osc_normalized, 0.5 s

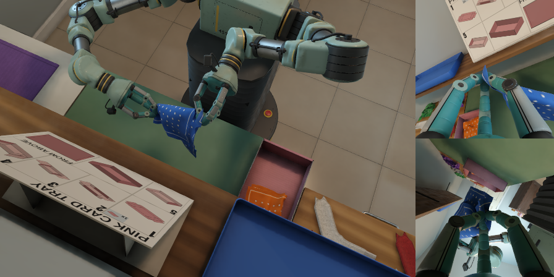R 486 -107 209, -1 95 -33, -100 -1 1, 0, tips 0 -8 147, 7 5 147, -6 1 146. L 516 78 386, 99 2 -13, 3 -100 6, 0, tips 0 6 148, 3 -7 148, -7 -4 148. Base. Camera 877 241 1191, -36 -15 -92, -44 90 3

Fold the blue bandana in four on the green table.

[0.002, 0.005, -0.009, 0.019, 0.002, 0.009, 0.52, 0.000, 0.000, 0.000, 0.000, 0.000, 0.000, 0.000, 0.000, 0.000, 0.005, -0.004, -0.002, 0.056, -0.047, -0.015, 0.41, 0.000, 0.000, 0.000, 0.000, 0.000, 0.000, 0.000, 0.000, 0.000, 0.000, 0.000, 0.000]
